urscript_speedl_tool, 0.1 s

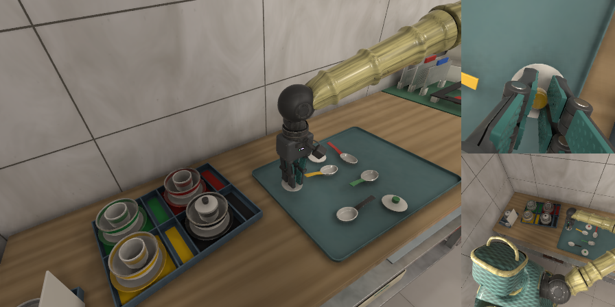R 126 484 514, 0 100 0, -89 0 -45, 13. Base. Camera 559, -6 59 80, 99 11 0

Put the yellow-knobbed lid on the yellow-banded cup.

speedl(in_tool([0.002, 0.074, -0.116, 0.00, 0.00, 0.00]), a=5)
rq_move(255)
set_base([0.000, 0.000, 0.00])
